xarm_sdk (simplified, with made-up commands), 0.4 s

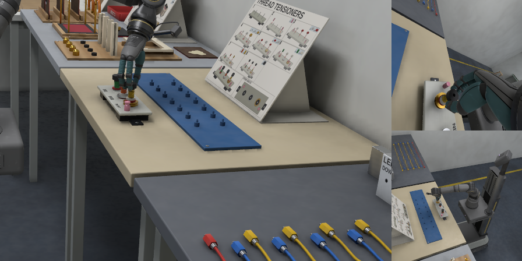R 427 -66 81, 1 0 -100, -70 -71 -1, 22, tips 13 21 104, 21 57 106, 5 55 106. Base. Camera 34 -1536 470, 34 89 -31, 94 -33 8
arm.set_servo_cartesian([426.7, -66.2, 81.1, -179.7, -0.2, -44.6])
arm.set_gripper_position(237)
arm.move_thumb(12.9, 21.4, 104.4)
arm.move_index(20.7, 57.4, 106.3)
arm.move_middle(5.2, 55.4, 106.0)
base.move(0.0, 0.0, 0.0)

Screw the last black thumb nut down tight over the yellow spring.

arm.set_servo_cartesian([425.9, -67.7, 81.3, -179.9, 0.1, 10.6])
arm.set_gripper_position(276)
arm.move_thumb(12.9, 19.0, 104.4)
arm.move_index(20.7, 58.4, 105.3)
arm.move_middle(5.2, 58.4, 105.0)
base.move(0.0, -0.2, 0.0)
